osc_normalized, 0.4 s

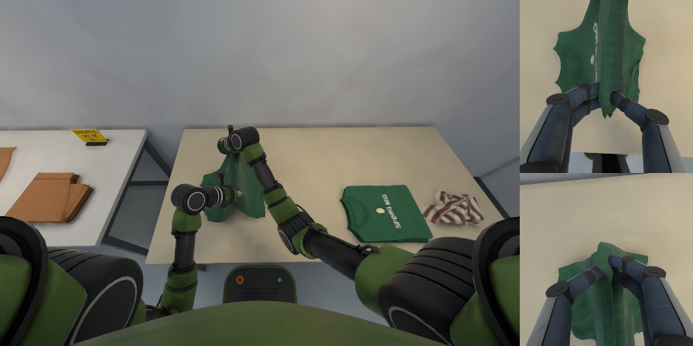R 629 122 1025, 48 0 -88, 3 -100 2, 2, tips 0 -9 142, 12 10 145, -12 10 145. L 418 120 1024, 48 -1 -88, 3 -100 3, 3, tips 0 10 142, 12 -10 145, -12 -10 144. Base. Head 0 57. Camera 103 1 1671, 54 0 -84, 0 -100 0

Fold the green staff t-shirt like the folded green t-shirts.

[0.006, 0.053, 0.073, -0.002, -0.076, -0.001, 1.00, 0.000, 0.000, 0.000, 0.000, 0.000, 0.000, 0.000, 0.000, 0.000, 0.004, 0.055, 0.070, -0.001, -0.066, -0.001, 1.00, 0.000, 0.000, 0.000, 0.000, 0.000, 0.000, 0.000, 0.000, 0.000, 0.000, 0.000, 0.000, 0.000, 0.000]
